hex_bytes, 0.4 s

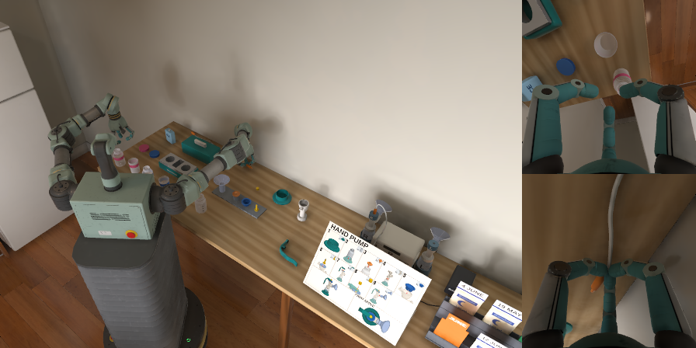R -62 1441 1696, 6 100 6, 73 -8 67, 0, tips 0 -11 133, 7 4 133, -4 4 133. L -712 1282 1697, 3 100 5, -44 6 -90, 34, tips 0 25 133, 22 -12 133, -22 -12 133. Base. Camera 1468, 1 67 75, 100 -1 0

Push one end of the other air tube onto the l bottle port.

6BA62F5908197E7992FC58008008008008008008008008008048047FC800800800C2C800800800800800800800800800800800800
